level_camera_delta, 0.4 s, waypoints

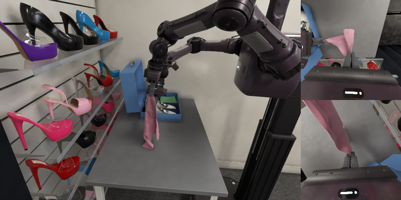R 28 463 918, -21 92 -34, -86 0 52, 2. L 12 311 753, -11 99 3, -19 0 -98, 2. Base. Camera 629, 1 42 91, 100 -2 0

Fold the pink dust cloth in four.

R488454521517496490498 L494506483502533505498 B500500500
